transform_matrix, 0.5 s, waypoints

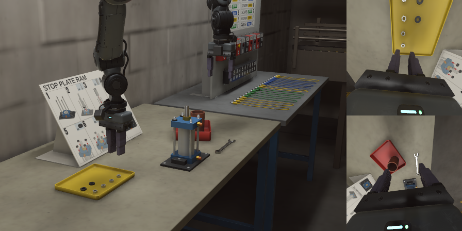R 304 -311 255, 0 0 -100, -100 0 0, 76. L 429 236 95, -1 0 -100, 99 -14 -1, 25. Base. Camera -312 1336 564, 43 -86 -26, -89 -45 1
right matrix: 0.003 -1.000 0.002 0.304 -1.000 -0.003 0.000 -0.311 0.000 -0.002 -1.000 0.255; gripper: 0.076
left matrix: 0.135 0.991 -0.007 0.429 0.991 -0.135 0.002 0.236 0.001 -0.007 -1.000 0.095; gripper: 0.025
base: 0.000 0.000 0.000

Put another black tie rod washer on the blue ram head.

right matrix: 0.003 -1.000 0.001 0.303 -1.000 -0.003 0.000 -0.311 0.000 -0.001 -1.000 0.255
left matrix: 0.009 1.000 -0.006 0.465 1.000 -0.009 0.004 0.317 0.004 -0.006 -1.000 0.047
